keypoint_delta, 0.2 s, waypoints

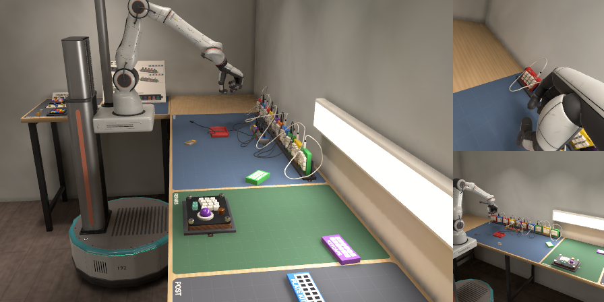R 16 483 2225, -5 99 12, 79 -3 61, 9, tips 25 45 154, 25 88 157, 9 62 106, -14 57 94, -31 55 85. Base. Camera 659, 0 35 94, 100 -1 0

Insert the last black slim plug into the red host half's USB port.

R502502498481496506490499509t500500500i500500500m500499500r500500500l500500500
